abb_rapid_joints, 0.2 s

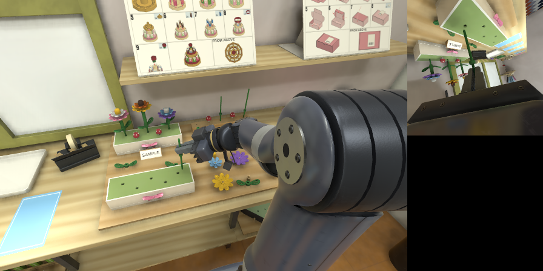R joints 13 12 111 71 61 -114, 460 99 197, 43 75 -50, -87 50 -1, 5. Torso joints 360. Base. Head -14 41. Camera 22 133 634, 73 -18 -66, -24 -97 0
MoveAbsJ [12.7,11.9,111.2,71.3,60.6,-114.1], vmax, fine, tool0;
g_MoveTo 4.6;
Set_torso [360.3];
Set_base [0.0,0.0,0.0];
Set_head [-14.1,41.2];

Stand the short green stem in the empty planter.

MoveAbsJ [9.7,13.3,111.0,72.9,58.0,-114.0], vmax, fine, tool0;
g_MoveTo 0.0;
Set_base [-0.1,0.2,0.0];
